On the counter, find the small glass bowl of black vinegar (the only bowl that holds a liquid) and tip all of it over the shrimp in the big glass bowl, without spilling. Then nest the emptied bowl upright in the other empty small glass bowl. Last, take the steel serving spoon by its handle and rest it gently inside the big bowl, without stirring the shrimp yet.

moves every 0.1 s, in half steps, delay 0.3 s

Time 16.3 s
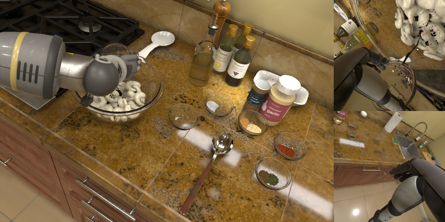C548 R492547235500600500597500524081t513490603i518589604m503590605r489590602l476588586e505521161 L484614392457523587414458470081t513510603i518412605m503416605r490419602l477420589e408575335

L504490490524500512500
L501490493518500508500
hold
L500498500503500501500
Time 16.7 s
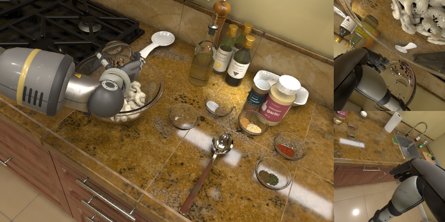C548 R492547235500600500597500524081t513490603i518589604m503590605r489590602l476588586e505521161 L485610389457497590419458460081t513510603i518412605m503416605r490419602l477420589e411578336

L500500500
hold
hold
Li499512503m500508500r500504501
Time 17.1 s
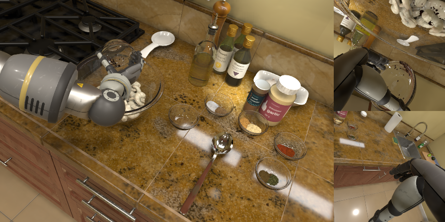C548 R492547235500600500597500524081t513490603i518589604m503590605r489590602l476588586e505521161 L485609388457488589420459456081t513510603i518412605m503416605r490419602l477420589e412579336

hold
hold
L499500503495500498500
L498500505487500495500
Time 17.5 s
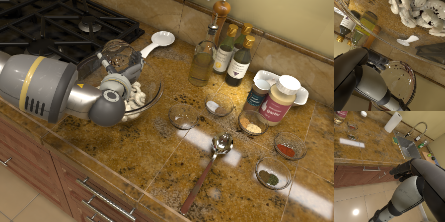C548 R492547235500600500597500524081t513490603i518589604m503590605r489590602l476588586e505521161 L485609388457488589420459456081t513510603i518412605m503416605r489419602l477420589e412579336

L497500508476500490500
L496500510470500486500
L495498513468500485500
L495500513468500485500
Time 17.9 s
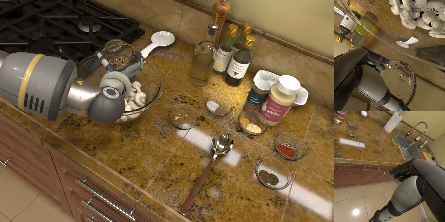C548 R492547235500600500597500524081t513490603i518589604m503590605r489590602l476588586e505521161 L485609389457493590420458458081t513510603i518412605m503416605r489419603l477420589e412578336

L494500511469500487500
L494502511469500487500
L495500513468500485500e485500495
L498498512468500485500e490502498
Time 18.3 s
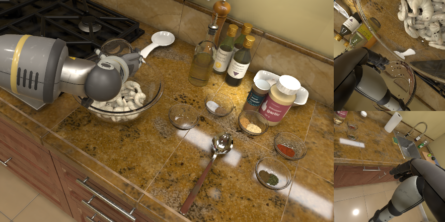C548 R492547235500600500597500524081t513490603i518589604m503590605r489590602l476588586e505521161 L484610392457519588415458468081t513510603i518412605m503416605r489419603l477420589e408574335

L502500510466500486500
L501498508466500486500
L505498507468500485500
L509496505470500484500
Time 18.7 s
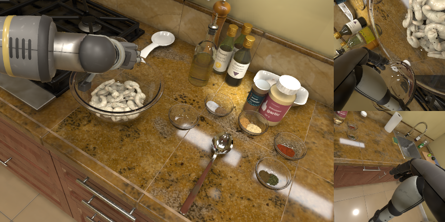C548 R492547235500600500597500524081t513490603i518589604m503590605r489590602l476588586e505521161 L483611394461544581411461478081t513510603i518412605m503416605r489419603l477420589e406573334

L514496503468500485500
L519494499468500485500
L527496493469502487500
L537496489467504488500
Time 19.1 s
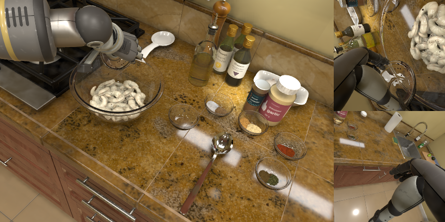C548 R492547235500600500597500524081t513490603i518589604m503590605r489590602l476588586e505521161 L485611395467567567407467487081t513510603i518412605m503416605r489419603l477420589e406574334

L547496483467504488500
L555496477469506487500
L566496470469506489500
L572496465468508490500
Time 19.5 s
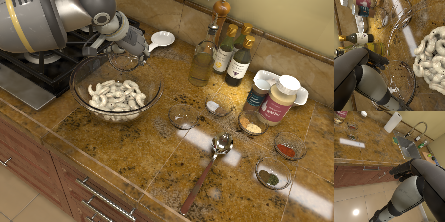C548 R492547235500600500597500524081t513490603i518589604m503590605r489590602l476588586e505521161 L491611393476584548403474496081t513510603i518412605m503416605r489419603l477420589e412581337

L578502463468508490500t498473504i498511503m502508500r501503500
L580510464469508489500
L580526464470510491500
L579540467472508490500
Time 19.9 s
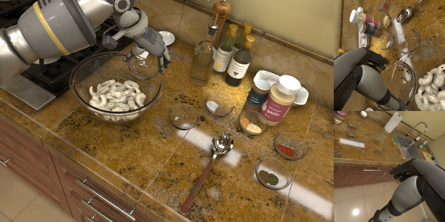C548 R492547235500600500597500524081t513490603i518589604m503590605r489590602l476588586e505521161 L505611386486596526402484506081t513510603i518412605m503416605r489419603l477420589e429592339

L571554473476506490500
L561560479482506492500
L544550486488504496500
L528532490492502497500
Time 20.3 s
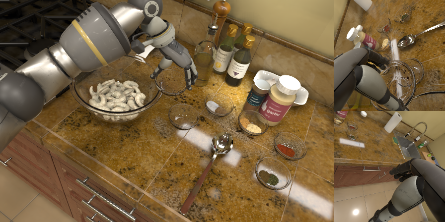C548 R492547235500600500597500524081t513490603i518589604m503590605r489590602l476588586e505521161 L523616378494600503401494516081t511510603i518412605m503416605r489419602l477420589e447599337

L513516495t501473504r501504501
hold
hold
hold
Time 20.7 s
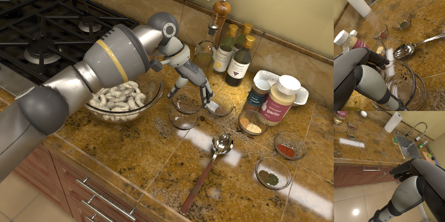C548 R492547235500600500597500524081t513490603i518589604m503590605r489590602l476588586e505521161 L534627374498600493402500519081t511510603i518412605m503416605r489418602l477420589e456603334

hold
hold
hold
hold
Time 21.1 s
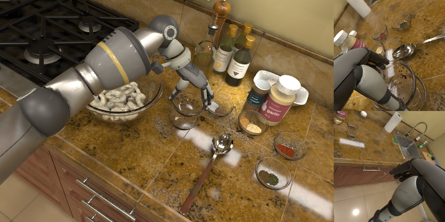C548 R492547235500600500597500524081t513490603i518589604m503590605r489590602l476588586e505521161 L534628373499600492402500519081t512510603i518412605m503416605r489419603l477420589e457603334

hold
hold
hold
L500514500
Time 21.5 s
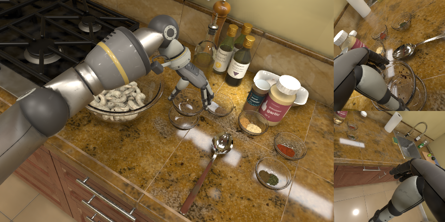C548 R492547235500600500597500524081t513490603i518589604m503590605r489590602l476588586e505521161 L534628373499600493402500519081t512510603i518412605m503416605r489419603l477420589e457603334

L501528502
L501538502e494510500
L500542500
L500536500
